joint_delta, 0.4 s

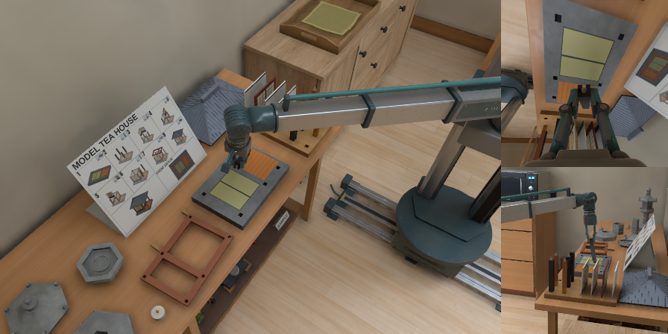R joints 44 95 245 244 -11 -96 -61, 699 -682 161, -15 -12 -98, 28 -96 8, 19. Torso joints 573. Base. Camera 1373 -176 1182, -52 -35 -78, -56 83 0

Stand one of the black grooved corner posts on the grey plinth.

R557520484484672579506481
